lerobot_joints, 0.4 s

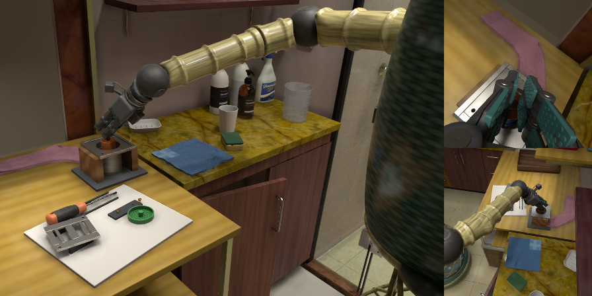R joints 83 30 78 90 42 52 -110, 939 -29 149, 67 14 -73, 21 -98 0, 11. Torso joints 818. Base. Camera 61 724 635, 48 -76 -43, -83 -56 6
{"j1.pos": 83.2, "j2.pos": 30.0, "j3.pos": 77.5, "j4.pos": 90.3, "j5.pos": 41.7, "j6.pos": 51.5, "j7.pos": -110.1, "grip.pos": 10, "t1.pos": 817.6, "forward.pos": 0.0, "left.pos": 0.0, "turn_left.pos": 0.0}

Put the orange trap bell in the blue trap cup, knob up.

{"j1.pos": 79.8, "j2.pos": 29.2, "j3.pos": 77.5, "j4.pos": 88.1, "j5.pos": 38.3, "j6.pos": 49.9, "j7.pos": -109.0, "grip.pos": 0, "t1.pos": 817.3, "forward.pos": 0.1, "left.pos": 0.0, "turn_left.pos": 0.0}
